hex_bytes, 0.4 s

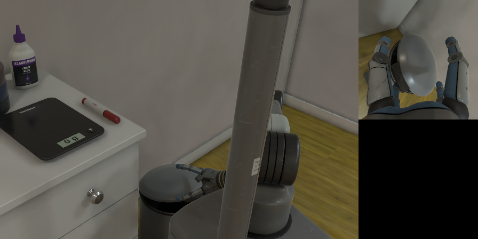R 85 946 1112, -74 52 43, 45 -11 89, 126, tips 0 -73 123, 72 0 123, 0 72 123, -74 0 122. Camera 1408, 3 53 85, 100 -5 0

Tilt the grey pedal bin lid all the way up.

BB994D71478D82C83100080080080080080080080080080080F800802
